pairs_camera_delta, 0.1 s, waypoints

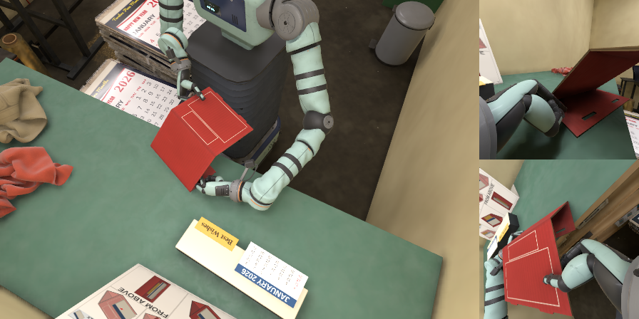R -126 -178 993, 76 63 -14, -50 71 50, 0, tips 17 19 104, 16 31 101, 4 27 99. L -116 55 965, -55 -32 77, 83 -27 48, 0, tips 17 -37 68, 14 -43 105, 5 -37 63. Base. Camera 904, 2 -44 -90

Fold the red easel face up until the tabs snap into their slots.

R: position x=-22 y=+20 z=-3 rotation rx=-2.5 ry=-3.1 rz=+1.4 thumb thumb_x=-3 thumb_y=+30 thumb_z=-11 index index_x=-3 index_y=-16 index_z=-12 middle middle_x=+0 middle_y=+0 middle_z=+0 | L: position x=-2 y=+4 z=+10 rotation rx=+0.0 ry=+1.1 rz=-0.2 thumb thumb_x=+0 thumb_y=+0 thumb_z=+0 index index_x=-3 index_y=+0 index_z=+0 | base forward=+0 left=+0 turn_left=+0.0
